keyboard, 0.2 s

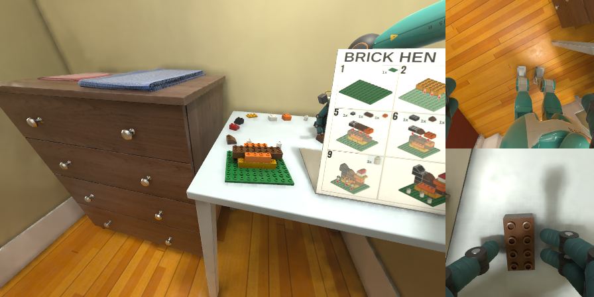R 365 225 458, 0 100 -1, -18 1 98, 42, tips 0 -30 146, 12 29 147, -12 29 146. L -265 -134 -16, 0 100 0, 70 0 72, 126, tips 0 75 145, 12 -74 147, -12 -74 147. Base. Head -46 32. Camera 255, 0 53 85, 100 0 0

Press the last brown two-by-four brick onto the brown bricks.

R> f4
